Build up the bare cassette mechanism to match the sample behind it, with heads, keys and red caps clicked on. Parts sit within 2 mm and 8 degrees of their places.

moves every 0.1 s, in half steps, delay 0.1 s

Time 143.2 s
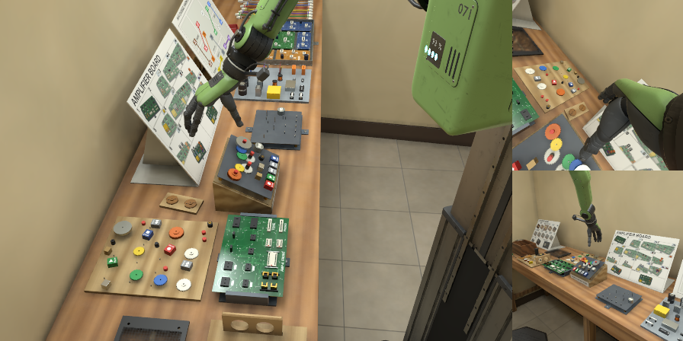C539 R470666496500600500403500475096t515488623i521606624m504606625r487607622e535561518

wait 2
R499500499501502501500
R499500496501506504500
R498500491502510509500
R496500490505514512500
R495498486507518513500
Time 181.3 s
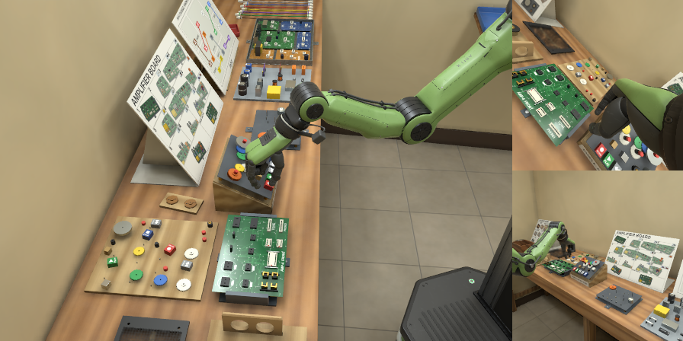C539 R497688465500600500403500477009t515529624i515564625m506544574r490540566e586664494

R475558456500490500500
R480552477498496501500
R488532492
hold
hold
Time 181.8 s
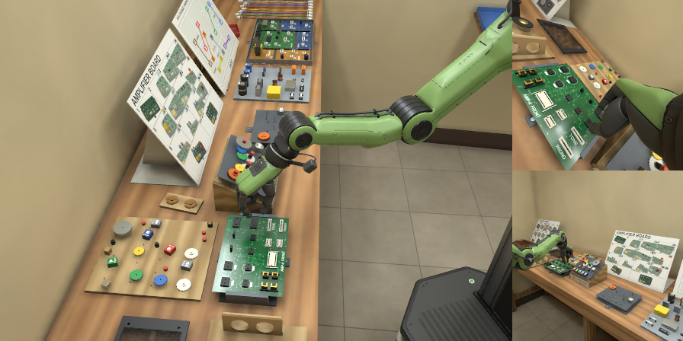C539 R492699457500600500404500470009t515529624i515564625m506544574r490540566e584660488

R501500502500500500500
B501500500
B508500501
R500500500 B522500502
B538500504
B550500505
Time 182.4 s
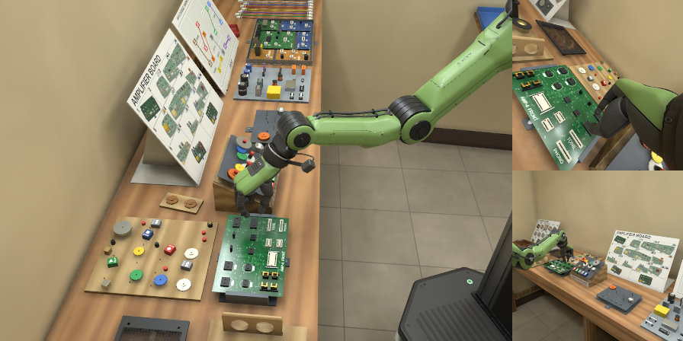C539 R490698456499600500404499470010t515529624i515564625m506544574r490540566e580660487

B558500506
B561500506
B558500506
B549500505
B537500504
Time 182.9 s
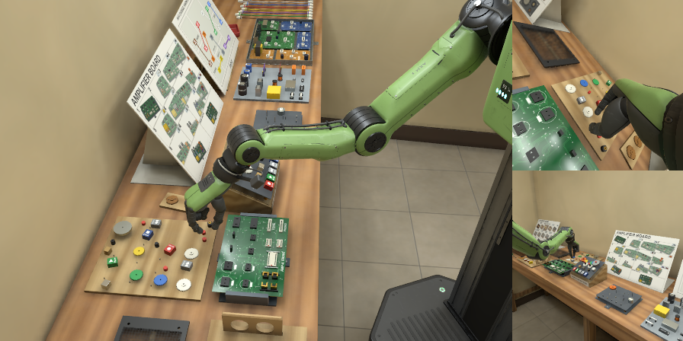C539 R459700443500600500405500469010t515529624i515564625m506544574r490540566e548660476

B522500503
hold
hold
hold
hold
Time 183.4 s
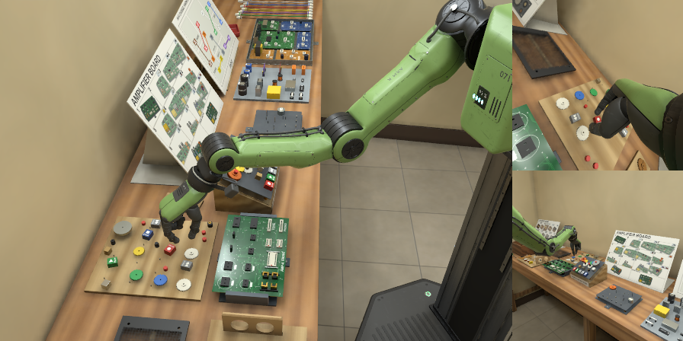C539 R452699439500600500405500468010t515529624i515564625m506544574r490540566e543660473

hold
hold
hold
hold
hold
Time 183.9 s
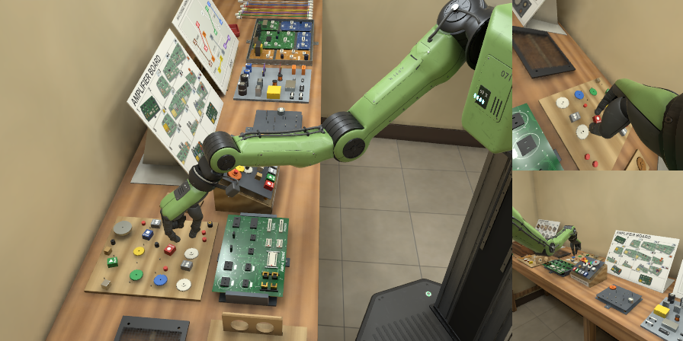C539 R452699439500600500405500468010t515529624i515564625m506544574r490540566e543660473

hold
R505508509500502500500
R510518518500504500500
R510536518500504500500
R505548512
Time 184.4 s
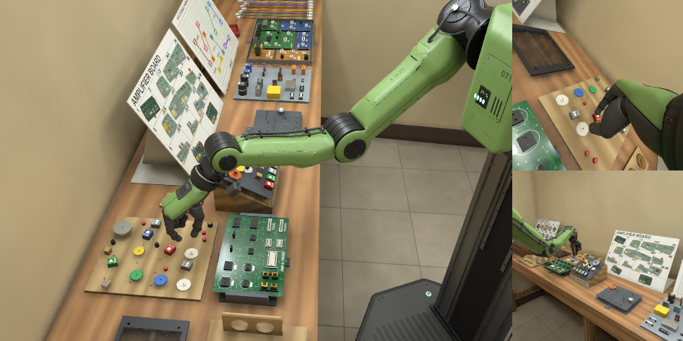C539 R453701441500600500405500469010t515529624i515564625m506544574r490540566e544661474

R502546506
R501532502
R500516500
hold
hold
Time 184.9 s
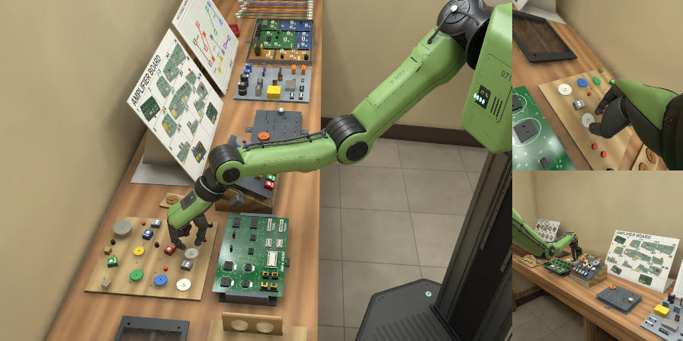C539 R454710443500600500405500470010t515529624i515564625m506544574r490540566e546663476

hold
hold
R501506494
R501512489500498500500
R501516489
R501514494500498500500
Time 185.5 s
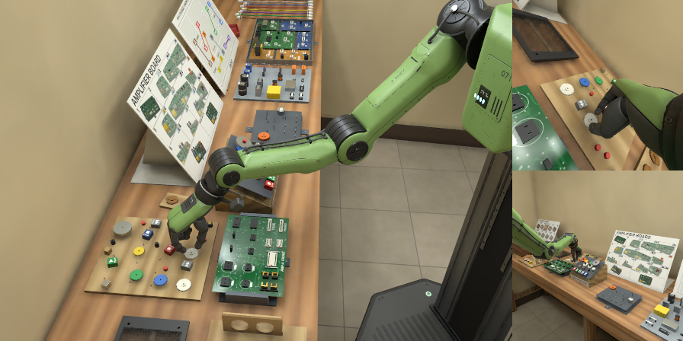C539 R454712441500600500405500469010t515529624i515564625m506544574r490540566e545663475

R500510497
R500506500
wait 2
Rt500503500i500497500
Rt500504500
Ri500496500
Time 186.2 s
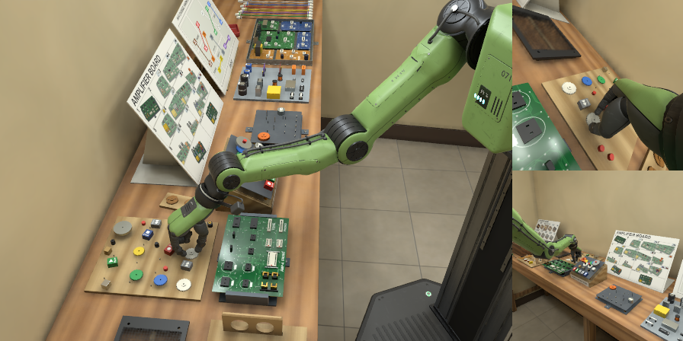C539 R454714441500600500405500469007t515531624i515563625m506544574r490540566e545663475

Rt500504500i501496500
Rt500504500i501496500
Rt500500499i500499500
Rt500505498i500494498m500500499r500500499
Rt501510496i502489496m500500497r500500497
Rt501514496i502486495
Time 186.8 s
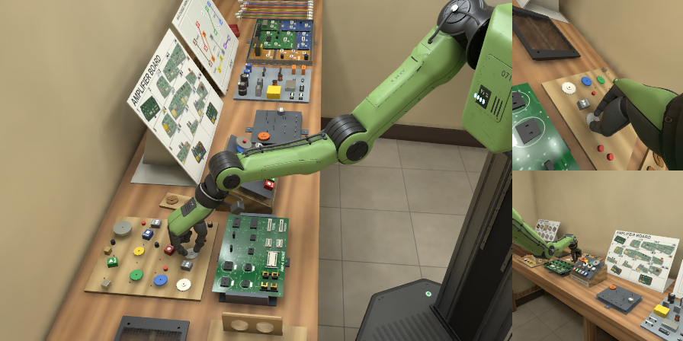C539 R454713441500600500405500469004t515533624i515560625m506544574r490540566e545663475

Rm500500497r500500497
Rm500500497r500500497
Rm500500497r500500497
Rm500500497r500500497
hold
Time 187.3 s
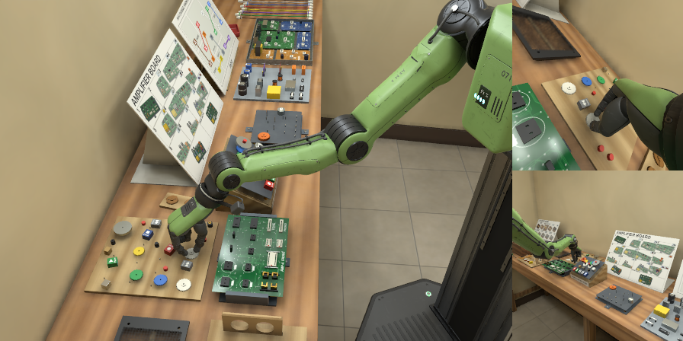C539 R454713441500600500405500469004t515533624i516560625m507544569r490540561e545663475

R500500500m500500497r500501497
R500496500
R500488500
R500480500t501509497i502491497m500500497r500501498
R506468501t501506498i501495498
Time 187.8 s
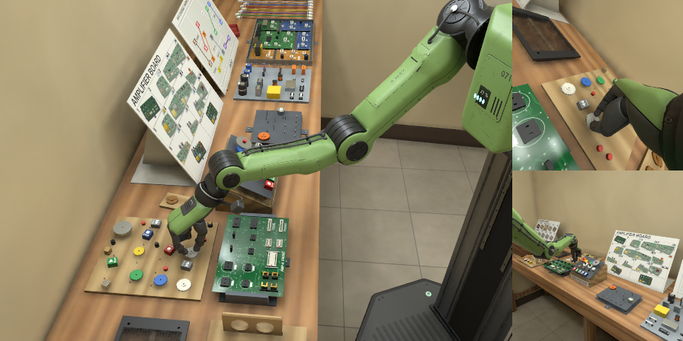C539 R454711441500600500405500469004t515533624i516560625m507544565r490541557e545663475

R513456503m500500499r500501499
R522438508r500501501
R533426512m500500501r500500501
R554426518i501493498
R571434524t501508498i501492498
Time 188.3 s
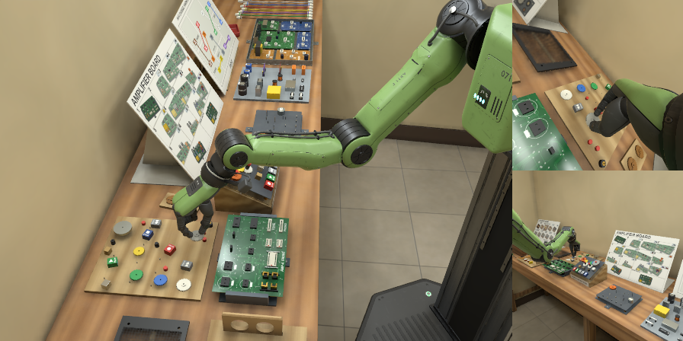C539 R459698443500600500405500469005t515533624i516561625m507544564r490542557e548666476

R584456530t501509497i501490497m500500499r500501499
R585478531500502500500t501511497i502489497
R577496528t501512497i502488496
R561502520t501514496i502486495
R534504511500500497500m500501499
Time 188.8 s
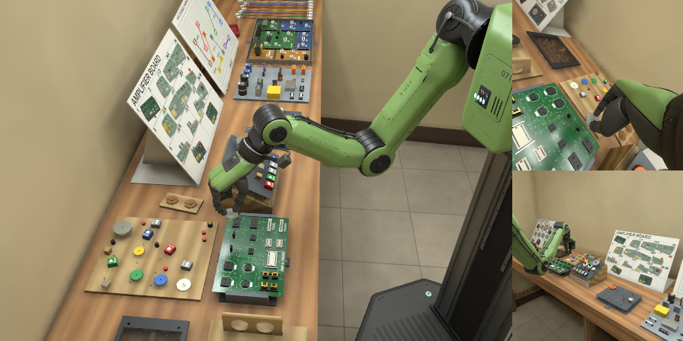C539 R481690451499600500405499470004t515533624i516560625m507544563r490543556e563678481

Rt501511496i502489496
Rt501507498i501493498
Rt501506498i501494498m500500501
R500500500m500499502r500499501 B499500500
B492500499
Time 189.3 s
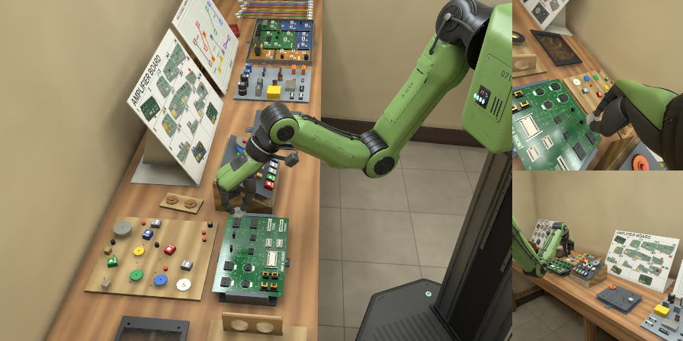C539 R482690451500600500405500470005t515533624i516560625m507545563r490543556e564679481

B480500496
B465500493
B452501490
B442501488
B437501488
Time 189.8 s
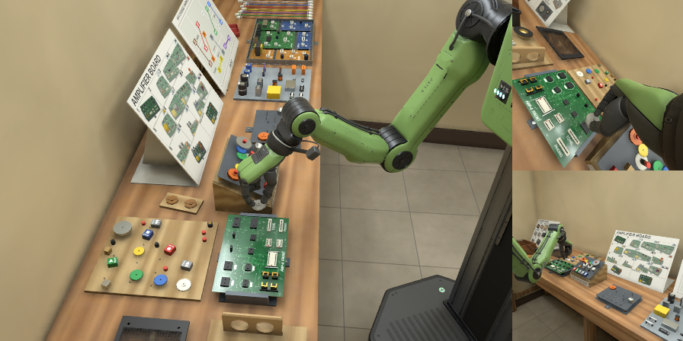C539 R497691459500600500404500472005t515533624i516560625m507544564r490542557e576679486

B436501489
B439501489
B445501490
B455500492
B468500495
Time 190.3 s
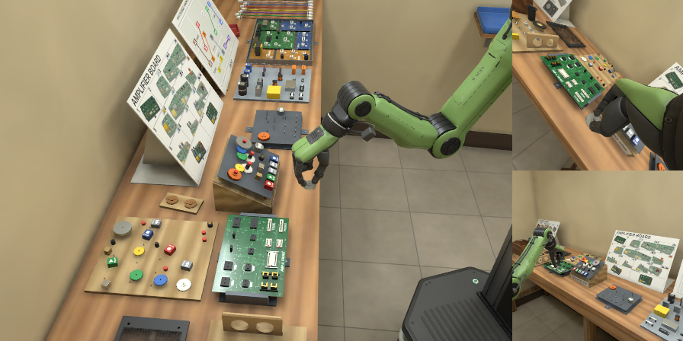C539 R527690473500600500403500476005t515533624i516560625m507544564r490542557e607679498

B483500497
hold
hold
hold
hold
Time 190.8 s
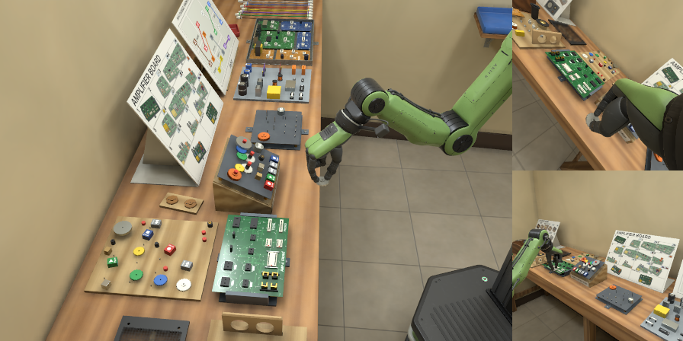C539 R532691476500600500403500477005t515533624i516560625m507544564r490542557e616679500

hold
hold
hold
R494498517500508500500
R490494536500516500500
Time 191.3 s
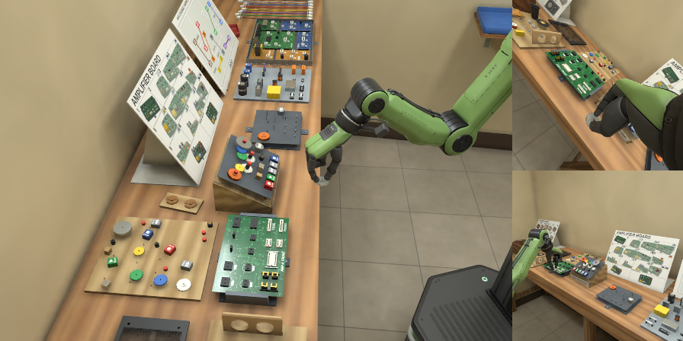C539 R532690476500600500403500477005t515533624i516560625m507544564r490542557e616679500

R484492559500524500500
R479492574500528500500
R475494587500534500500
R473494597500538500500
R471496601500540500500
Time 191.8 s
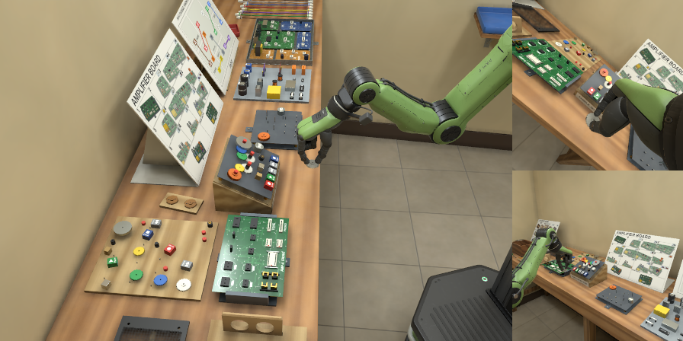C539 R527689496500600500400500505005t515533624i516560625m507544564r490542557e612677514

R473498602500540500500
R471502604500538500500
R471502607503538500500
R470504608500540500500
R470506611500540500500
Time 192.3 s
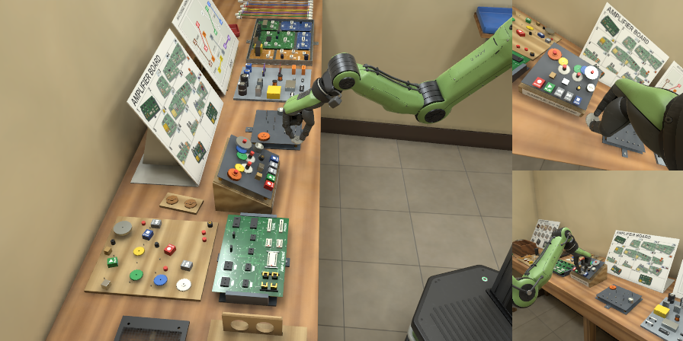C539 R519689522500600500408500539005t515533624i516560625m507544564r490542557e607671529

R470510611500538500500
R470510611501534501500t501508498i501492498
R473516608501530501500t501510497i502491497m500500499r500500499
R474522604501526501500t501511497i502489497r500501499
R479526588500520500500t501512496i502488496m500501499
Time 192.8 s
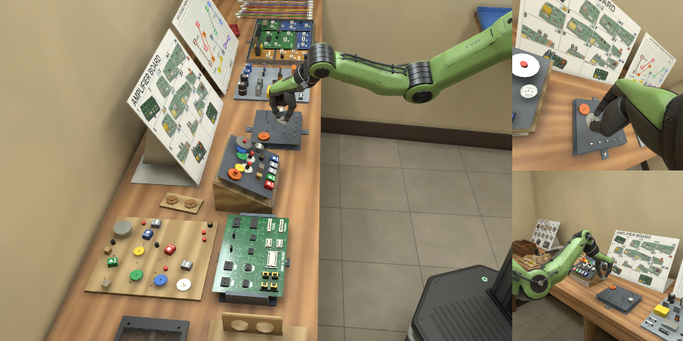C539 R512692547500600500422500563004t515533624i516560625m507544564r490542557e603665538

R482528569500514500500t501514496i502487495
R489526546500508500500
R495522530
R498512516t501510497i501491497
R500504506501500501500t500506498i500495498
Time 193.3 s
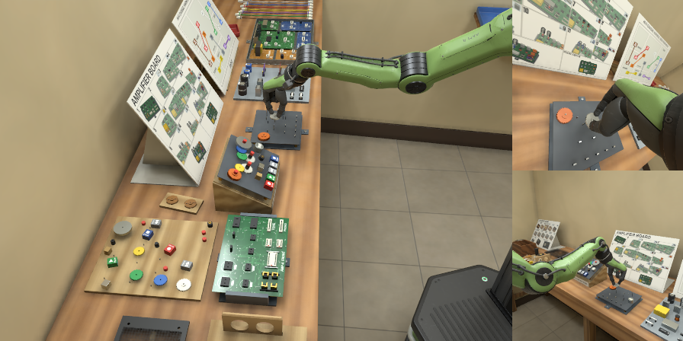C539 R508699561500600500428500570005t515533624i516560625m507545563r490543556e600659542

Rm500499501
Rr500499501
hold
R497510494500496500500
R493520490500494500500
R493526490500494500500
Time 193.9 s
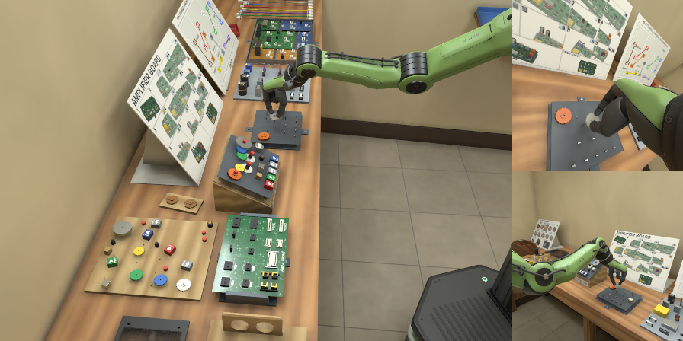C539 R508700561500600500428500569005t515533624i516560625m507544564r490542557e600660542

R495522494500494500500
hold
hold
R500500500
hold
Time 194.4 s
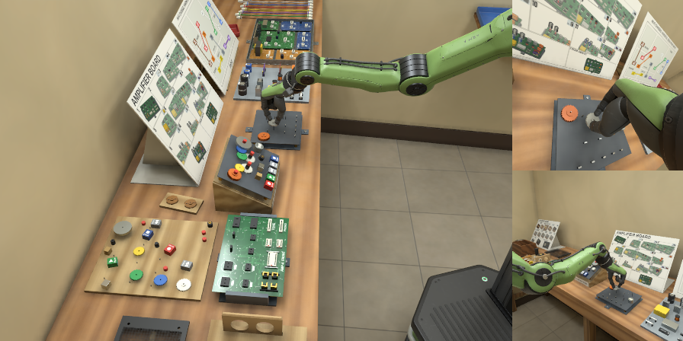C539 R507704560500600500425500566005t515533624i516560625m507544564r490542557e600660540

hold
R501504501
R501506501
R501506501
R500504500
hold
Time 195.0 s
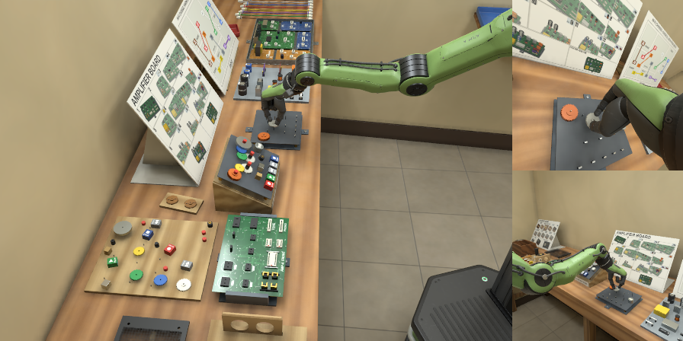C539 R507705560500600500425500566005t515533624i516560625m507544564r490542557e600660540

hold
hold
R500510500
R500520500500498500500
R501522499
R501518499500498500500
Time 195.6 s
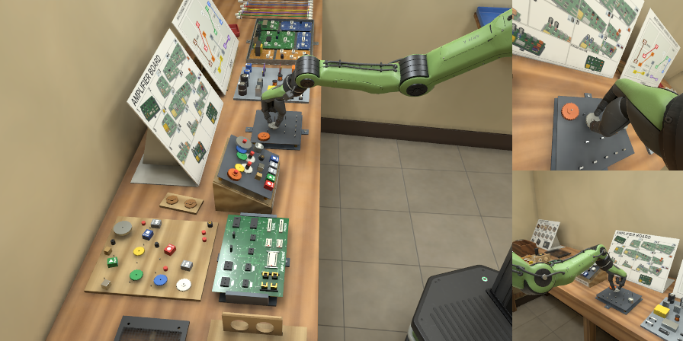C539 R507707560500600500425500566005t515533624i516561625m507544564r490542557e600660540

R500512500500498500500
R500508500i501494499m499500501r500500501
Rt501503499i501496499m499500502r500499503
Rt501499500i500501500m500500504r500499505
Rt500496500i499504500m500500508r500499506
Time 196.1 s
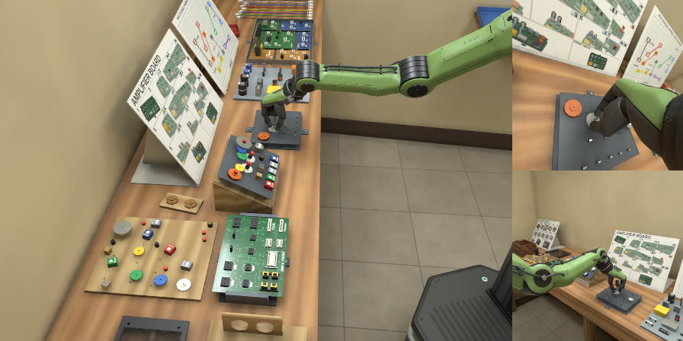C539 R507710560500600500424500565004t515533624i516561625m506544565r490542559e600661540

Rt500495500r500499506
Rm500500505
hold
Rt500500501m500500502
hold
hold
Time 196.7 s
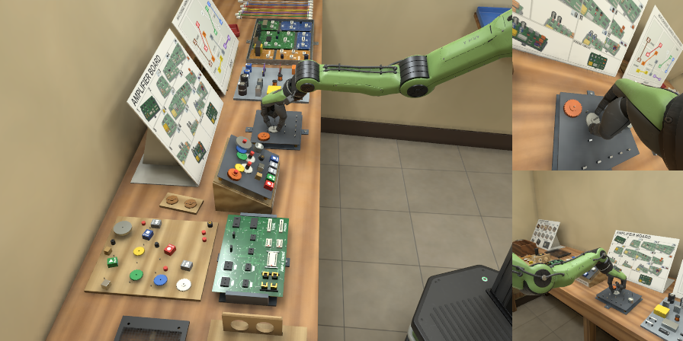C539 R507710560500600500424500565011t515528624i515565625m507544574r490540566e600661540

hold
R500496500
R500492500
R500484500500502500500
R500480497t500504500i500496500
R499468493t501506499i501496499
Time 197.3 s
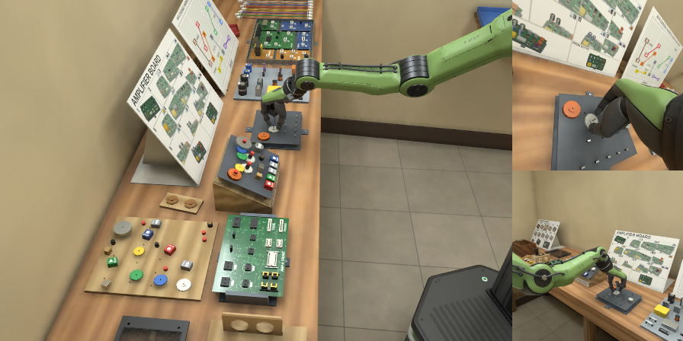C539 R507708560500600500424500565010t515529625i515565625m507544574r490540566e600661540

R498454486t500503500i500497500
R495434477t500505499i500496499
R493422466500496500500t500509497i501492498m500500497r500500498
R489414447500488500500t500499500i500500501m499500500r500500501
R487414433500482500500i500503501m500500501r500500501
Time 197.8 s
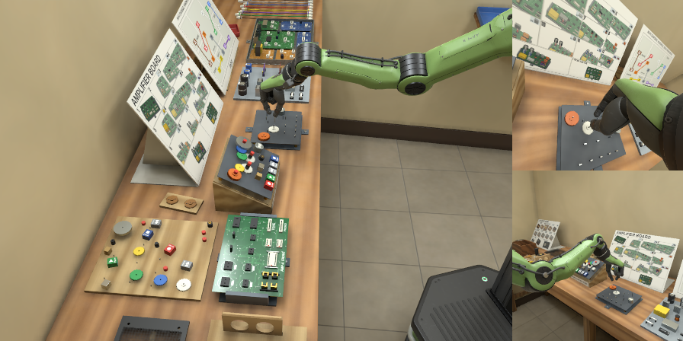C539 R506691553500600500422500563000t515539623i516557624m506544573r490540565e598659539

R483422417500476500500r500500501
R480438406500470500500
R479458396499464499500
R478474392499462499500
R478490392500464500500
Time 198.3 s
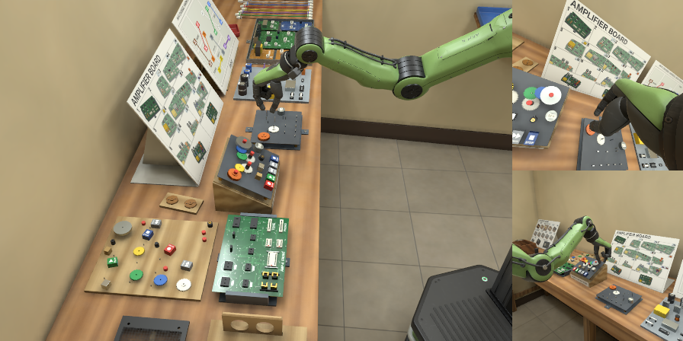C539 R501677532500600500410500543005t515533624i516561625m507544575r490540566e593656530

R479500399500468500500
R483504415500472500500
R487504433500478500500
R491502462
R496500484
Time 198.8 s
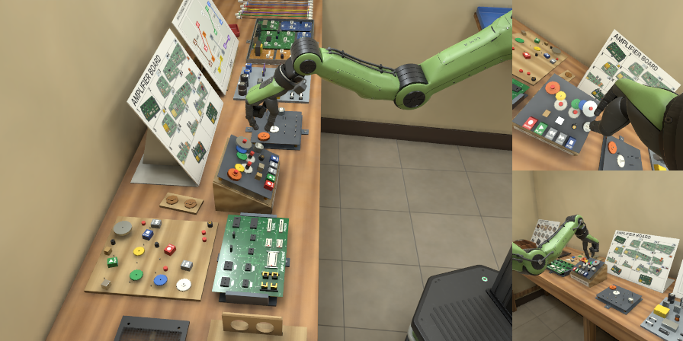C539 R497677510500600500402500519005t515533624i516561625m507544575r490540566e589655517

hold
R501502499500500500500
B501500500
B506500502
B516500506
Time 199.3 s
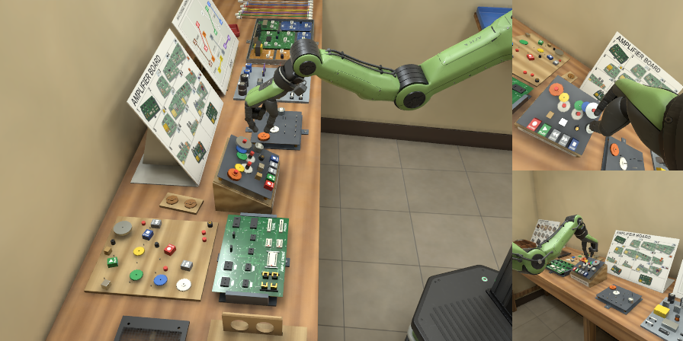C539 R497677509500600500402500518005t515533624i516561625m507544575r490540566e588655516

B529500512
R493504498 B541501517
B550501522
B558501524
R499500498 B564501525
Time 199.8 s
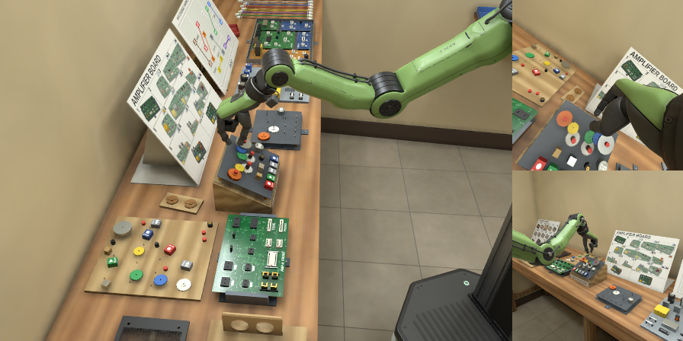C539 R477677495500600500401500513005t515533624i516561625m507544575r490540566e572655507

B569502527
B569502529
B568502528
R502500499 B565502525
B560501523
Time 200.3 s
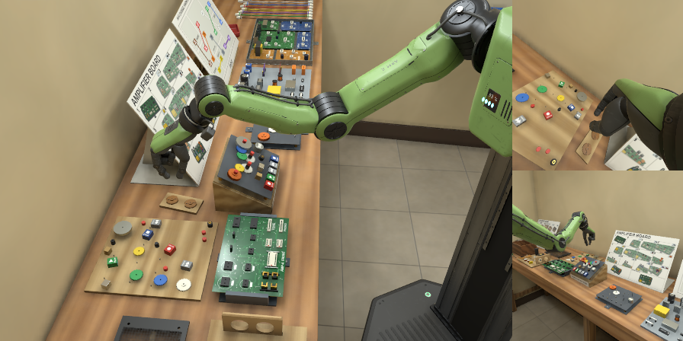C539 R439677461500600500400500503005t515533624i516561625m507544575r490540566e530655482

B552501520
B543501517
R504496502 B532501513
B520500507
hold
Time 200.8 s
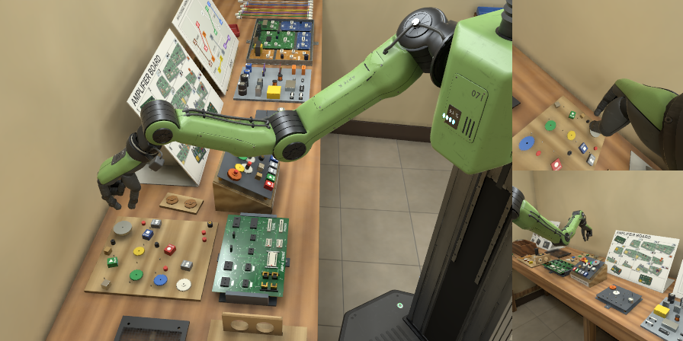C539 R421678442500600500400500497005t515533624i516561625m507544575r490540566e510655468

hold
hold
hold
hold
hold
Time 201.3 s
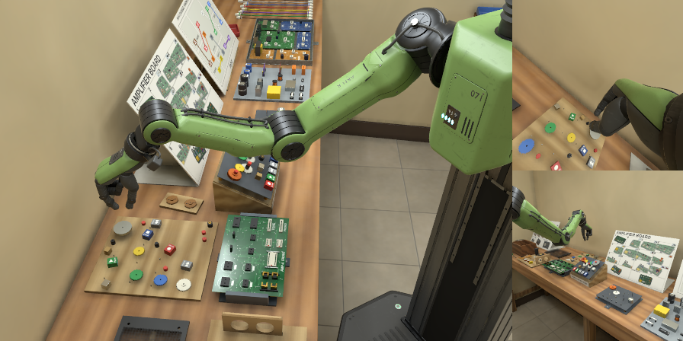C539 R421677442500600500400500497005t515533624i516561625m507544575r490540566e510655468

hold
R503500501
R506508506500502500500
R510522513500504500500
R511548514500504500500
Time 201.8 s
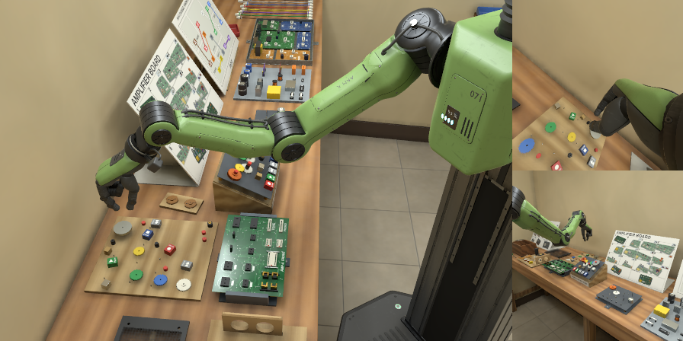C539 R422678443500600500400500498005t515533624i516561625m507544575r490540566e510655468

R508574509
R505592504
R504596502500498500500
R504588502
R501572502500498500500
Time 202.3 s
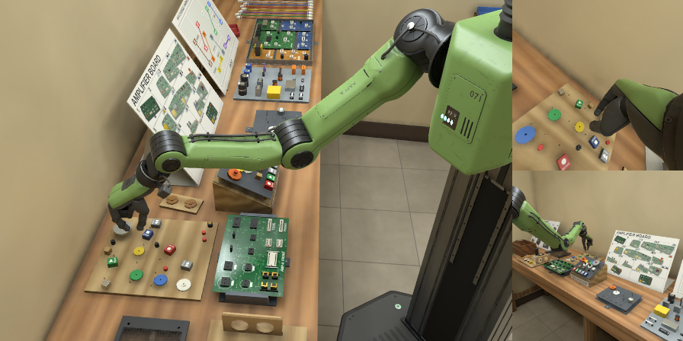C539 R423701445501600500400501498005t515533624i516561625m507544575r490540566e516663471

R500552500500498500500
R502536499
R502520499
hold
hold
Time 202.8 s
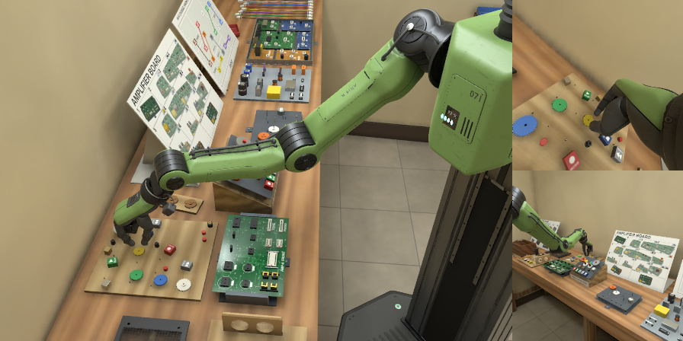C539 R424709445501600500400501497005t515533624i516561625m507544575r490540566e517664471

hold
R499484503
R500470507501502502500
R500460516501506502500
R501464525500510500500
R499478529500510500500
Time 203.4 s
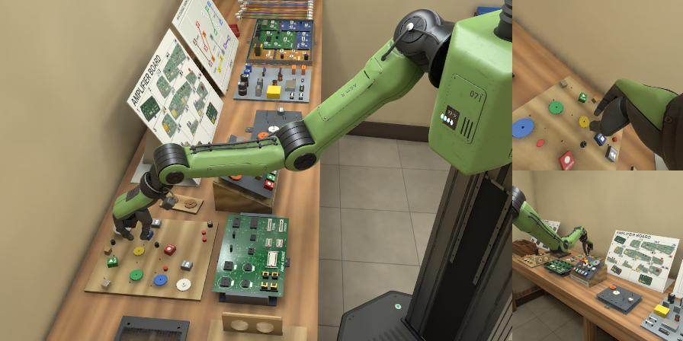C539 R424703447500600500400500500005t515533624i516561625m507544575r490540566e517664473

R498492524500508500500
hold
R500500504
hold
hold
R499500487500496500500
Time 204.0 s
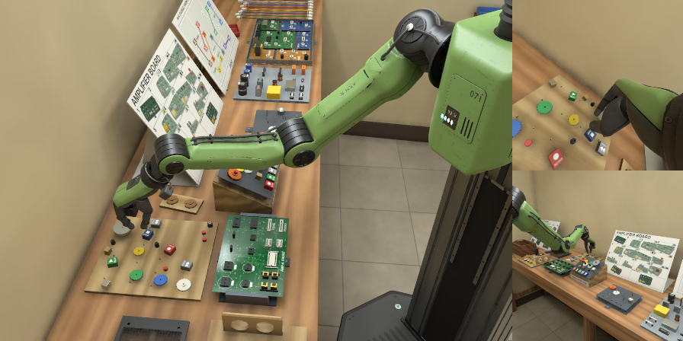C539 R424702451500600500400500505005t515533624i516561625m507544575r490540566e517664475

R501506474500492500500
R502520468500490500500
R502534476500492500500
R501536486500494500500
R500528493500496500500
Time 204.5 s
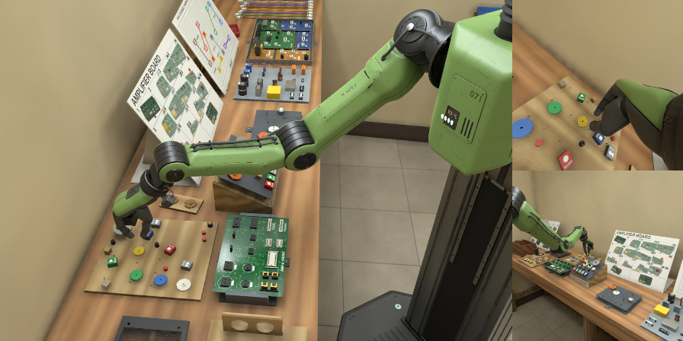C539 R424705446500600500400500499005t515533624i516561625m507544575r490540566e517664472

hold
R501504497
hold
hold
R499508494500498500500
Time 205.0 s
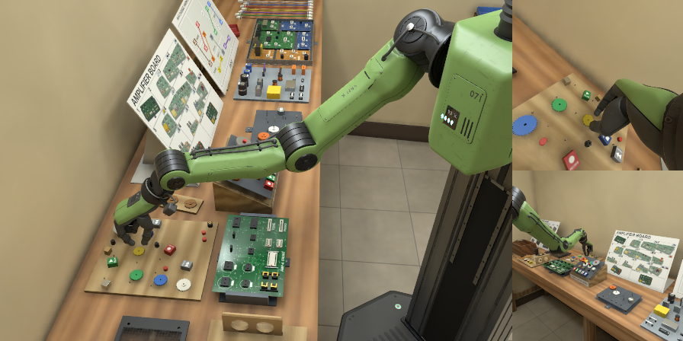C539 R424709445500600500400500497005t515533624i516561625m507544575r490540566e517664471

R500516488500496500500
R500516488500496500500
R499512494
R499508498
R500506500
